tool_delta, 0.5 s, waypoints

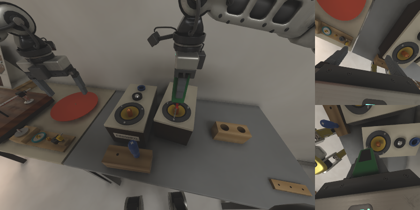R 70 201 272, 1 100 0, 15 0 99, 42. L -336 241 311, 0 100 0, 100 0 9, 110. Base. Head -5 45. Camera 1255, 0 71 71, 100 0 0

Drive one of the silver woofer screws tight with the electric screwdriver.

R500501510500500500490 L501500500500500500500 B500500500 E500500
